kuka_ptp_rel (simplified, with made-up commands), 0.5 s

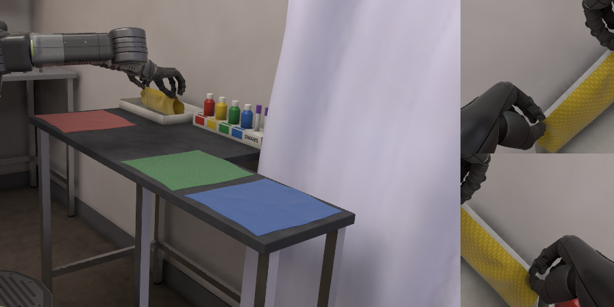R joints 105 29 -109 91 23 -50 85, 696 -88 93, 50 0 -86, 85 20 49, 3, tips 15 43 122, 21 56 125, 5 67 124, -12 59 121, -27 61 110. L joints 85 32 -79 92 19 -56 62, 695 97 93, 50 0 -86, -85 20 -49, 1, tips 15 -43 123, 21 -56 126, 4 -63 124, -12 -54 122, -28 -56 110. Torso joints 192. Base. Camera -402 -1633 445, 64 71 -28, 76 -65 7

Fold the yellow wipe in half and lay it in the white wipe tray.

R: PTP_REL {A1 -0.77, A2 0.69, A3 -1.37, A4 2.55, A5 2.01, A6 -0.79, A7 0.27}
R: GRIP(0.0)
R: SET_thumb({thumb_x -0.1, thumb_y 1.1, thumb_z -0.1})
R: SET_index({index_x 0.2, index_y -1.2, index_z -0.3})
R: SET_middle({middle_x 0.0, middle_y -1.3, middle_z 0.1})
R: SET_ring({ring_x 0.0, ring_y -1.0, ring_z 0.0})
R: SET_little({little_x -0.1, little_y -1.0, little_z 0.0})
L: PTP_REL {A1 -1.84, A2 0.88, A3 -0.37, A4 2.45, A5 1.93, A6 -2.04, A7 0.17}
L: GRIP(0.0)
